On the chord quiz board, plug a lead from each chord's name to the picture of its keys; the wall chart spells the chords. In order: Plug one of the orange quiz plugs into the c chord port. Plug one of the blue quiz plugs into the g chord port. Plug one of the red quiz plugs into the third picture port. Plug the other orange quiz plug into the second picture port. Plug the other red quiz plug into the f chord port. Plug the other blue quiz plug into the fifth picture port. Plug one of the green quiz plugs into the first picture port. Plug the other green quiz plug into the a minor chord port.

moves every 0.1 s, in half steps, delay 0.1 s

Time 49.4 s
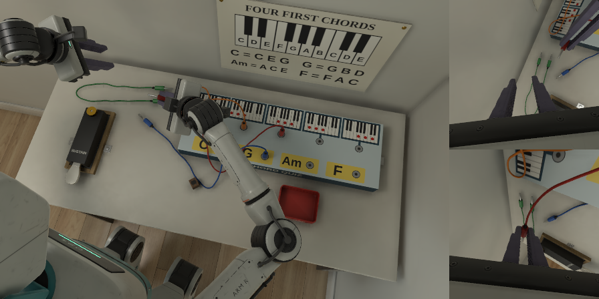C571 R457711359449565556485558420013e522686257 L417687375524587544535535413035e332656335

R615476467536472472500
R617482463532478471500
R616486461530484470500
R617488459527486468500
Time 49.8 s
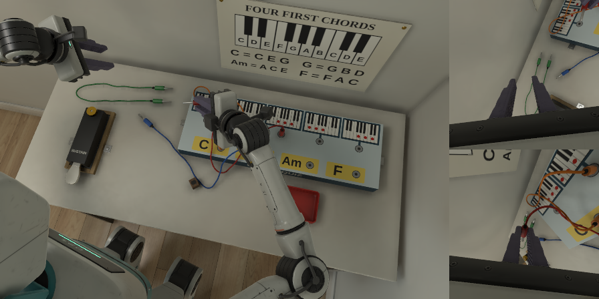C571 R484707350454561565512577437013e534687239 L417687375524587544535535413035e332656335

R619490457525488466500
R617494456523490467500
R617496456519492465500
R615498455519492462500
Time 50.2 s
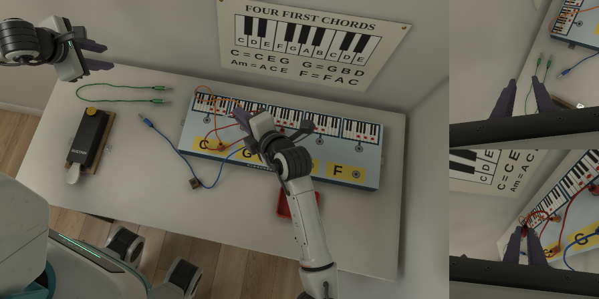C571 R507705341464560571534580450013e539685221 L417687375524587544535535413035e332656335

R616502453518492459500
R618502455518494459500
R618502455515494457500
R616506453513494453500
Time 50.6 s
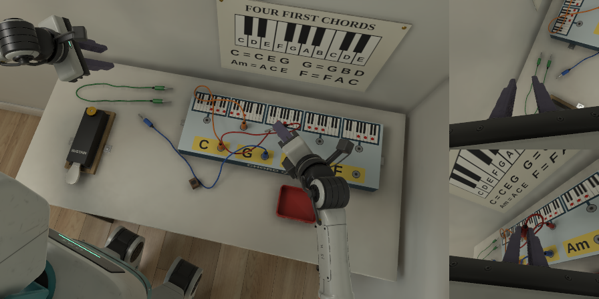C571 R533706331479559578561570463013e541682205 L417687375524587544535535413035e332656335

R616508453513494449500
R616510453513492446500
R614512454509490441500
R610518456506488434500
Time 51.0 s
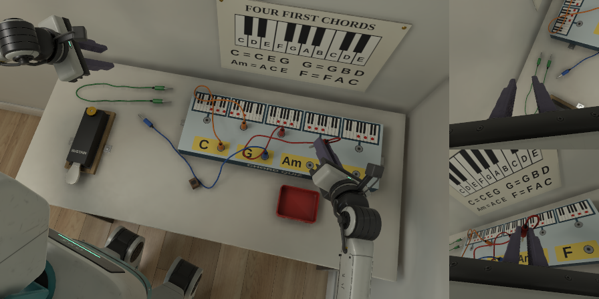C571 R559708320499557582587541473013e540679193 L417687375524587544535535413035e332656335

R607526457503488435500
R601538458500490440500
R577556468494496462500
R548566479491504484500
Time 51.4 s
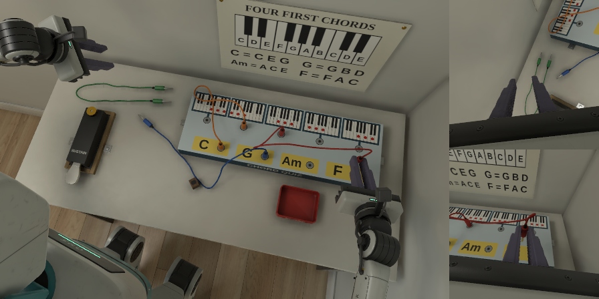C571 R582718311517554582598501479013e538677187 L417687375524587544535535413035e332656335

R521544490493504495500
R507514497
hold
hold
